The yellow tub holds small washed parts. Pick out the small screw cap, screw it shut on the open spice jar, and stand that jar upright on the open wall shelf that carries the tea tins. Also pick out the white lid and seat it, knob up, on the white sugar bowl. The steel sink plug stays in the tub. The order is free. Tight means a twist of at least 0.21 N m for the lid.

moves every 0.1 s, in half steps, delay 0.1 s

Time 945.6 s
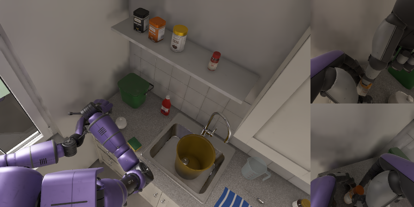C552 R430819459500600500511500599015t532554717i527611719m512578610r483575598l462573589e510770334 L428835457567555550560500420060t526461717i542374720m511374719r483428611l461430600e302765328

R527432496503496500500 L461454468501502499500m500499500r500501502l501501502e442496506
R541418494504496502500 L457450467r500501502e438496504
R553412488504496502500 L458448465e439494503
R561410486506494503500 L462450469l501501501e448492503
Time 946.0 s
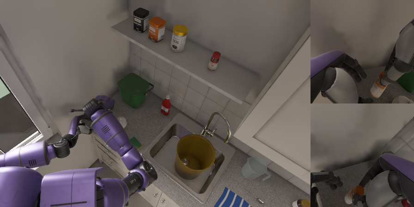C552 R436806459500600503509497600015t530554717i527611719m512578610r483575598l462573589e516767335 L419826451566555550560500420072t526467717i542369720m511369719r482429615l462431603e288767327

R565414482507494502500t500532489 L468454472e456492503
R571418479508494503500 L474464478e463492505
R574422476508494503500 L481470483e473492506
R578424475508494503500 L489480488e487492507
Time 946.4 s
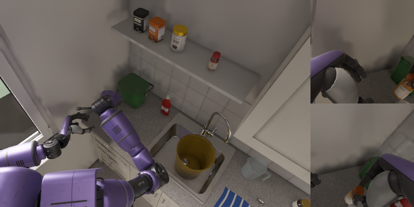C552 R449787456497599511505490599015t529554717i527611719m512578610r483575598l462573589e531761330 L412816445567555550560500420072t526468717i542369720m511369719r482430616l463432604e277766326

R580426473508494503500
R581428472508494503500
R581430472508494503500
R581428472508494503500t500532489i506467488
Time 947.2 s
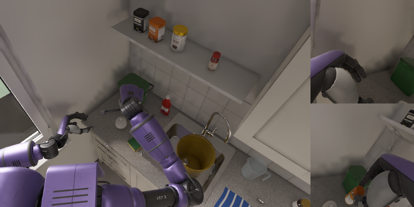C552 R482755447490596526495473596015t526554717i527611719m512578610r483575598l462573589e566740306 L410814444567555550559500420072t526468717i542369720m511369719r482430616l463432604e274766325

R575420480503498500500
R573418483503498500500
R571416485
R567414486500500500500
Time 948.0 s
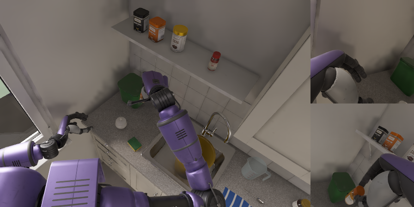C552 R511719442487594532493467594015t525554717i528611719m512578610r483575598l462573589e581723294 L410814444567555550559500420072t526468717i542369720m511369719r482430616l463432604e274766325

R552402497494502497500
R551398498494502497500
R550398500494504497500t505532489
R550398500494504497500
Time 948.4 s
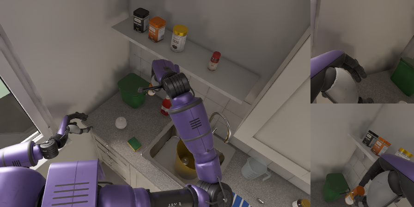C552 R522699441488595528493471595015t525554717i528611719m512578610r483575598l462573589e585710299 L410814444567555550559500420072t526468717i542369720m511369719r482430616l463432604e274766325

R547400500494502497500
R541412499497502497500
R538426499497504497500e525338479
R535436499497504497500e519332465
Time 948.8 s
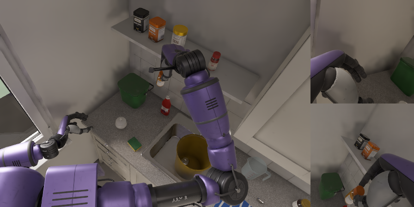C552 R533678442490597523494477597015t527554717i528611719m512578610r483575598l462573589e590686302 L410814444567555550559500420072t526468717i542369720m511369719r482430616l463432604e274766325

R538438502499504499500e509326463
R537438504499502499500e499330470
R532440508499502499500e489332474
R531438515499504496500e476328487
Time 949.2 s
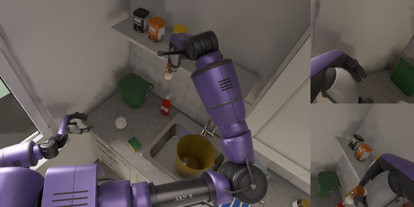C552 R541666443492598517494482598015t527554717i528611719m512578610r483575598l462573589e593660297 L410814444567555550559500420072t526468717i542369720m511369719r482430616l463432604e274766325

R535440519494504494500
R535440525493502496500
R539444535493502496500
R547456546493502493500 L500498497
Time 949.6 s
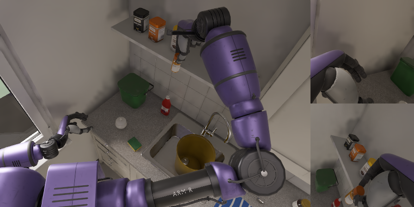C552 R549651449495599509494491599015t527554717i528611719m512578610r483575598l462573589e585623297 L410814444567555550559500420072t526468717i542369720m511369719r482430616l463432604e274766325

R551468553493502493500
R552484558494502494500
R554500554497502494500
R553512546
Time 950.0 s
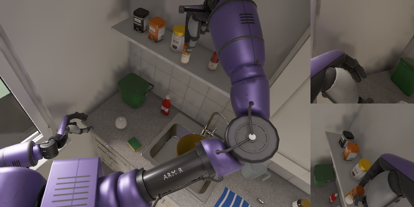C552 R559644458498600500493500600015t527554717i528611719m512578610r483575598l462573589e576610307 L410814444567555550560500420072t526468717i542369720m511369719r482430616l463432604e274766325

R544516538
R535516525506502497500
R524512516
hold
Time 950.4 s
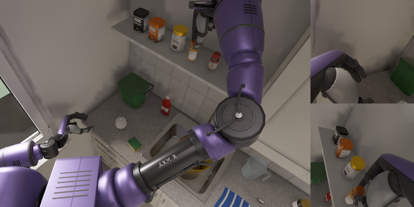C552 R569647467498600498493502600015t527554717i528611719m512578610r483575598l462573589e571608316 L410814444567555550559500420072t526468717i542369720m511369719r482430616l463432604e274766325

R500504500
hold
hold
hold
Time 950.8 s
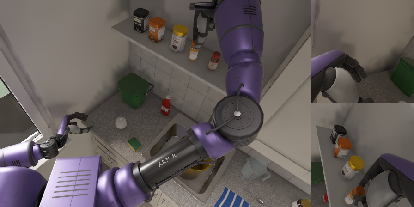C552 R570648469499600500494500600015t527554717i528611719m512578610r483575598l462573589e572608316 L410814444567555550559500420072t526468717i542369720m511369719r482430616l463432604e274766325

hold
R502498493
R502498490
hold
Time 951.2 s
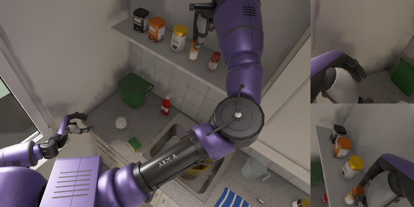C552 R570648469500600500494500600015t527554717i528611719m512578610r483575598l462573589e572609316 L410814444567555550559500420072t526468717i542369720m511369719r482430616l463432604e274766325

hold
hold
R502502493501500504500
R504508493504500507500
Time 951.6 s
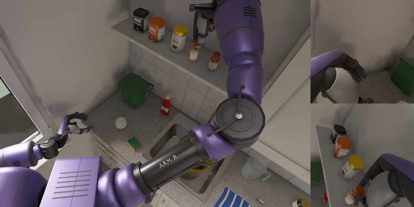C552 R570648469500600500494500600015t527554717i528611719m512578610r483575598l462573589e572609315 L410814444567555550559500420072t526468717i542369720m511369719r482430616l463432604e274766325

R506516492
R506518492
R499516493500500503500
R496514493
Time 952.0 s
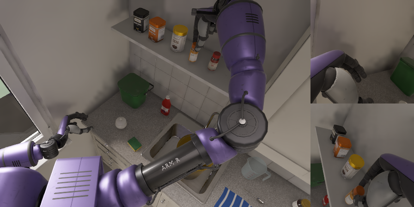C552 R571652469497600502494498600015t527554717i528611719m512578610r483575598l462573589e575613314 L410814444567555550559500420072t526468717i542369720m511369719r482430616l463432604e274766325

R499510493
R503508492
R503504492
R502504493
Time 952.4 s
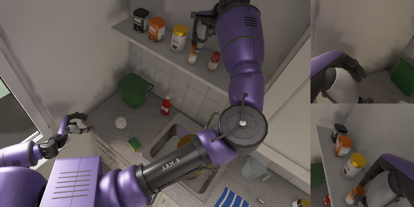C552 R571655469496600502494498600015t527554717i528611719m512578610r483575598l462573589e576614314 L410814444567555550559500420072t526468717i542369720m511369719r482430616l463432604e274766325

hold
hold
hold
hold
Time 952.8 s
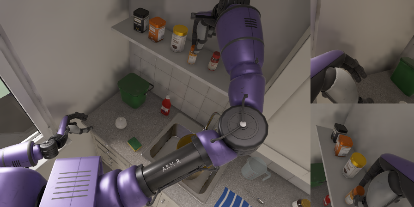C552 R571655469496600502494498600015t527553717i528611719m512578610r483575598l462573589e576615313 L410814444567555550559500420072t526468717i542369720m511369719r482430616l463432604e274766325

Rt502516496i502483495
R500496494t499500500i500499500l500500501
R499484493t500499500i500501500l500500501
R499468490t500498500i500503500l501500500
R495446483t500497500i500503500l501500500
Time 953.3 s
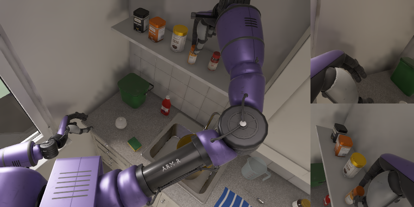C552 R571655469496600502494498600018t526551717i527612719m512578610r483575598l461573589e576614314 L410814444567555550559500420072t526468717i542369720m511369719r482430616l463432604e274766325

R484432471t500492500i500508500m500499503r500499503l501499503
R467440451t500486500i499513500m499499510r500494506l500500506
R456460434501500499500t500489500m499499510r500498508l501498507
R452484424504500499500m499500511r500499505e519522476
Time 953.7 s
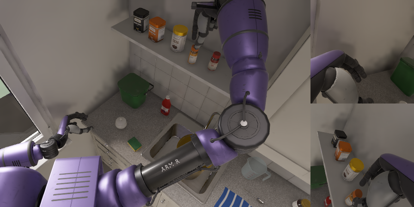C552 R565642463496600503494497600034t526540717i527624719m511577617r483572602l461572594e577611307 L410814444567555550559500420072t526468717i542369720m511369719r482430616l463432604e274766325

R455500421507500502500m500499510r499502508l502496506e530548477
R458512421507498502500m500500504l501497505e530556479
R458514424506496503500m500500504r499501505l501498505
R455516424506496503500m500500503r500500503l501500503
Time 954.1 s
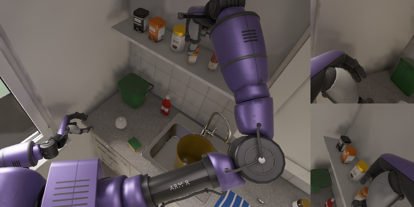C552 R556641450497599512496487599039t526537717i526628719m511576627r482573610l462568600e586626298 L410814444567555550559500420072t526468717i542369720m511369719r482430616l463432604e274766325

R455518424506496503500r500499502l501500503
R458520424504496504500r500499502
R463522433503494503500r500499502
R467522443500494503500r500499502
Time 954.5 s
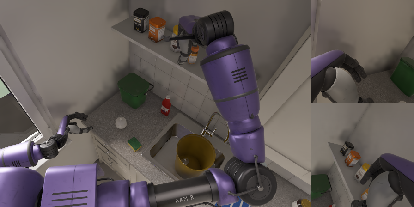C552 R546643437496597525496475597039t526537717i526628719m511576629r482572614l463568604e593655295 L410814444567555550559500420072t526468717i542369720m511369719r482430616l463432604e274766325

R470520451497494503500r500498501
R474514461494494500500r500499501
R485506476
R493502490493496498500
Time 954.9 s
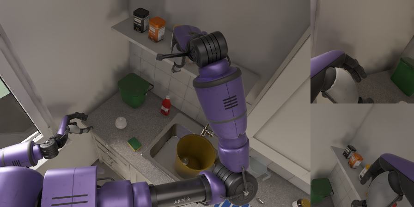C552 R540647428494595531496469595039t526537717i526628719m511576629r482570616l463568605e592676300 L410814444567555550559500420072t526468717i542369720m511369719r482430616l463432604e274766325

hold
R499502496
hold
hold
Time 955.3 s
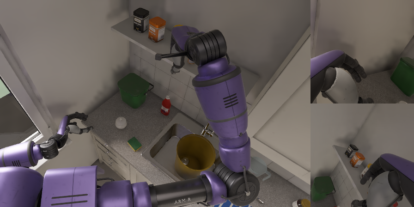C552 R539647427495596528495471596039t526537717i526628719m511576629r482570616l463568605e592673299 L410814444567555550559500420072t526468717i542369720m511369719r482430616l463432604e274766325

hold
hold
hold
hold
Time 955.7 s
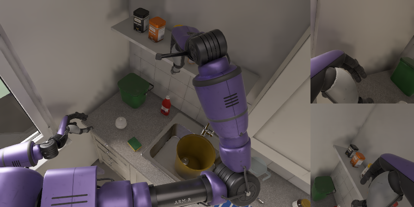C552 R539647427495596528495472596039t526537717i526628719m511576629r482570616l463568605e592673299 L410814444567555550559500420072t526468717i542369720m511369719r482430616l463432604e274766325

hold
hold
hold
hold
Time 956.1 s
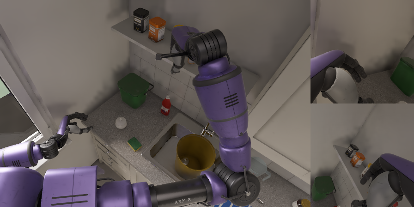C552 R539647427494596528495472596039t526537717i526628719m511576629r482570616l463568605e592673299 L410814444567555550559500420072t526468717i542369720m511369719r482430616l463432604e274766325

hold
hold
hold
hold
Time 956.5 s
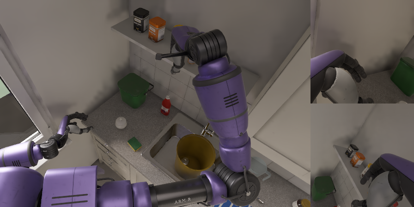C552 R539647427494596528495472596039t526537717i526628719m511576629r482570616l463568605e592673299 L410814444567555550559500420072t526468717i542369720m511369719r482430616l463432604e274766325

done
